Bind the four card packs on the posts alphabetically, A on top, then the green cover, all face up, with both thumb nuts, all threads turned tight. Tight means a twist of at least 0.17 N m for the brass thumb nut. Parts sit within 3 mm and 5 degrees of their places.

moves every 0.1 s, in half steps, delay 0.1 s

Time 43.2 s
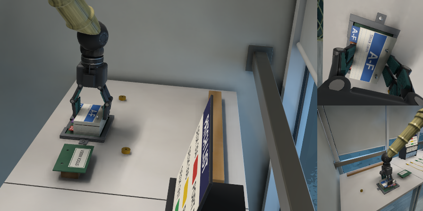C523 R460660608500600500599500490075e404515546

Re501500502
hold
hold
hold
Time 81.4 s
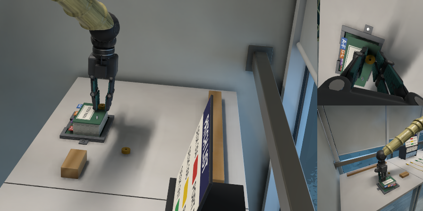C523 R467655615500600500599500490030e419534525

hold
R500500500500494500500
R498500501500474500500
R499500503500448500500e513526474
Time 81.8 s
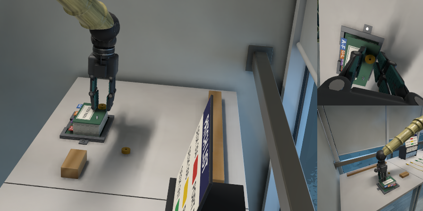C523 R467655615500600499599500489031e418533527

R500500500501420502500e523544459
R500502500501400502500e526554453
R500502500501392502500e527556455
R500500500500388500500e526556460
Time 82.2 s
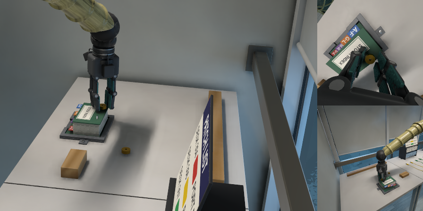C523 R467655615500600500585500553031e423541519

R501500502500390500500e524552466
R499502503499392503500e523550471
R500500500499390503500
R500500500501394502500e516544475
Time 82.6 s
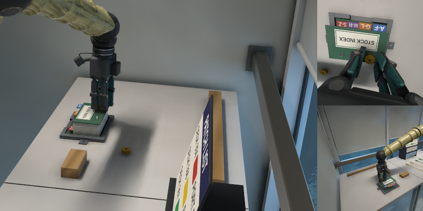C523 R467655615500600500518500598031e428552511

R498500501500394500500e518546476
R498502501500396500500
R501500502498396501500e514538485
R498500501499394503500
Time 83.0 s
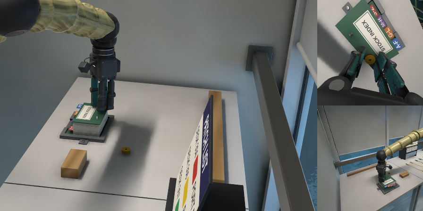C523 R467655615500600500442500581031e431561506

R500502500501396502500e513538486
R500500500500396500500e513538486
R498500501500394500500
R501500502499394503500e513534490
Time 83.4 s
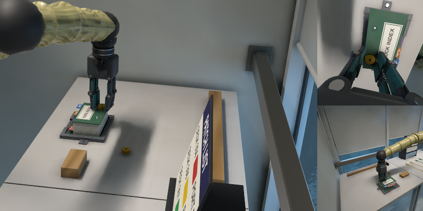C523 R467655615500600500401500515031e434570503

R501500502499396503500
R500502500501394502500e510532494
R498500501500396500500e508532491
R498500501500394500500
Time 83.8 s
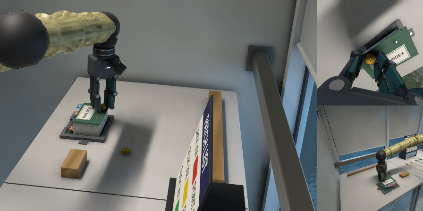C523 R467655615499600500420499440031e436576501

R500500500501394502500e508528493
R500500500499394503500e509532492
R500500500500396500500
R499500503500396500500e508528493
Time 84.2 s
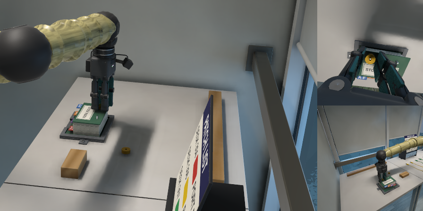C523 R467655615499600500487500401031e438583500

R499498503500400500500
R500502500499420503500e506518499
R500500500498444501486
R500500500500472500500
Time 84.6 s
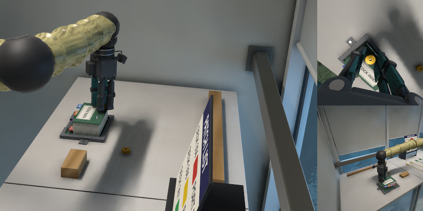C523 R467655615500600500551500414031e439587499

hold
hold
R498500501500500500500
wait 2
R500500500500524500500e500500500
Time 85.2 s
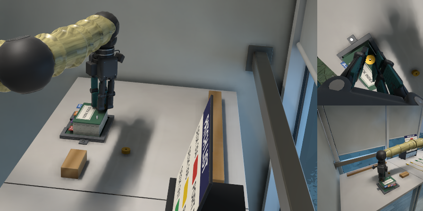C523 R467655615500600500558500418021e439588499

R500500500500550500500
R500500500500576500500e496486500
R501500502499596498500
R500500500499602498500e493476504
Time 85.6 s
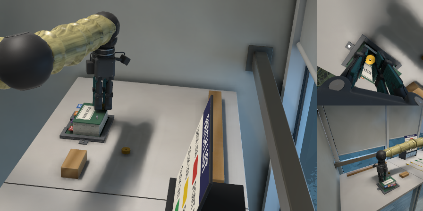C523 R467655615499600500518500402021e439586499

R500500500499604498500
R500500500499604498500e494474506
R500500500499606498500
R498500501499606498500e492472507
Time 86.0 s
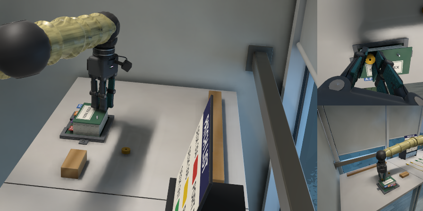C523 R467655615499600500442499418021e438581500

R498500501499604498500
R500500500501606497500e490470510
R500500500499604498500e491472508
R500500500499604498500e490468510
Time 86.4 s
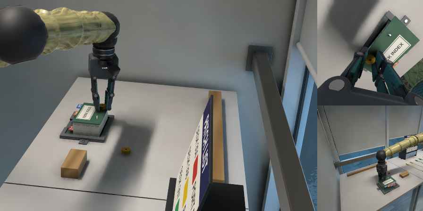C523 R467655615499600500401499485021e435574502

R500500500499606498500e490466510
R500500500499606498500
R500500500499604498500e487464514
R500500500499604498500e487466514
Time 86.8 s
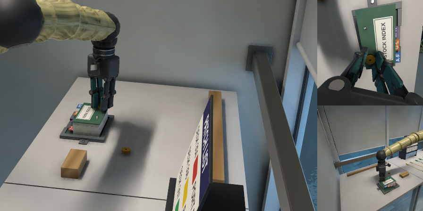C523 R467655615499600500420499560021e433567504

R500500500499606498500e488462519
R501500502499606498500e487458521
R501498502499606498500e485458522
R500498500499606498500e483456526
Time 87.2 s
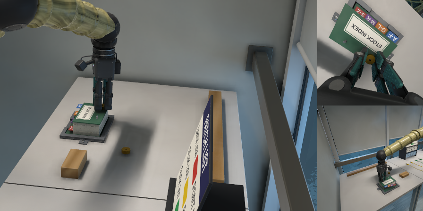C523 R467655615499600501487499599021e430559508

R500498500499608498500e482454529
R498498501499608498500e481452531
R498498501499610498500e480450534
R500498500499610498500
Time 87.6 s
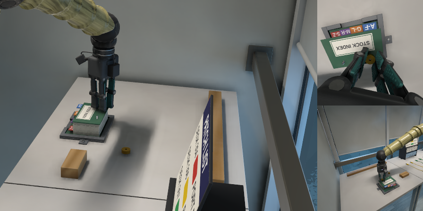C523 R467655615500600500563500577021e426549513

R500498500499610498500e475446542
R498498501499606498500
R500498500500586500500e477456541
R500498500500558500510e478460538
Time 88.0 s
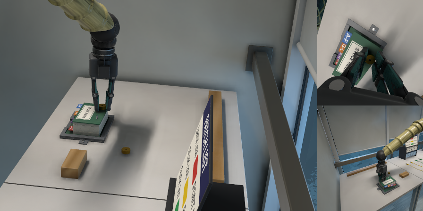C523 R467655615500600500600500508021e421537522

R500498500499530498500
R498498501499510498500
hold
R502500499500494500500
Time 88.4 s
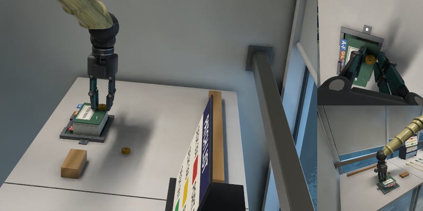C523 R467655616500600500599500488031e418531528

R500500500500474500500
R500500500499448503500e516528472
R500500500499420503500e525546458
R501502502500400500500e528554452
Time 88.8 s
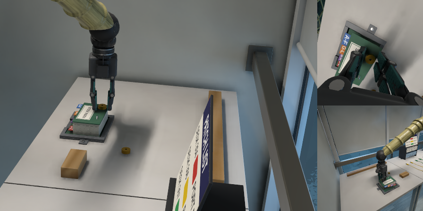C523 R467655615500600500599501516031e419534525

R499500503500392500500e527556455
R498500501499390503500
R500502500499390503500e523552464
R500500500501390502500e523554464
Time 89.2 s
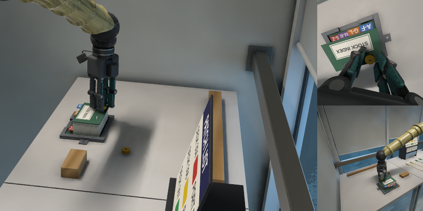C523 R467655615500600499556501583031e425546516

R500500500501392502500e520550470
R500500500500394500500e518544476
R501502502500394500500e518542478
R498502501498396501500e515538482
